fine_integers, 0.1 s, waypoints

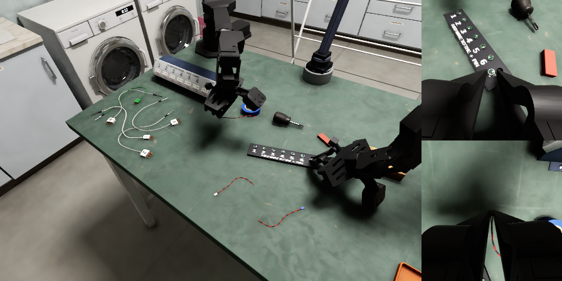R 423 -75 49, 2 -20 -98, -97 -26 3, 5. L 362 216 19, -7 -70 -71, -99 11 -1, 15. Camera 809 360 557, -42 -54 -73, -73 68 -8
42262,-7540,4943,23731,-18216,2112,462,36186,21577,1861,16484,-18533,6943,1476

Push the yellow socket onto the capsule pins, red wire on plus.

41702,-4812,6682,23913,-20806,-1641,133,36267,21607,1863,16542,-18561,6859,1567
